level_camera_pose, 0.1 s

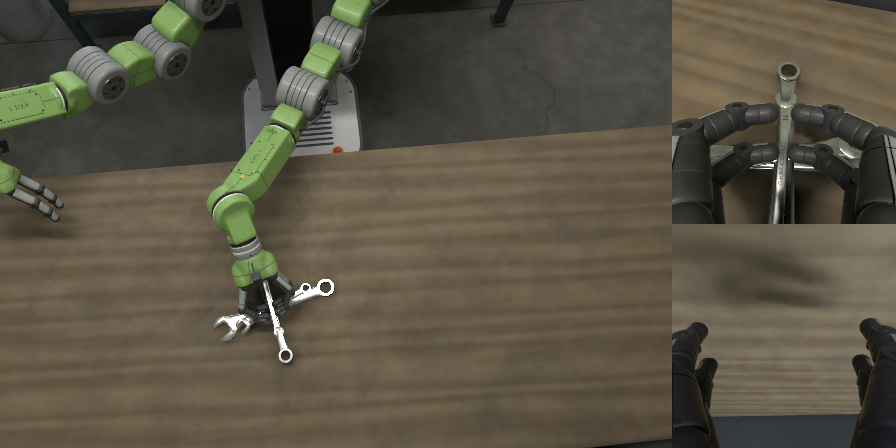R -667 1045 346, 3 94 -34, 100 0 9, 126, tips 18 -74 147, 18 74 147, -18 74 147, -18 -74 147. L -129 1109 140, 30 59 -75, -93 0 -37, 9, tips 18 13 131, 18 -12 131, -18 -11 130, -18 11 129. Camera 1153, 0 96 30, 100 -1 0
R333761336503594466600500509126t500500500i500500500m500500500r500500500 L468777285530559425407500463009t500500500i500500500m500500500r500500500

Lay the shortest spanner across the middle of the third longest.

L468778285530559425407500463009m500506496r500495497
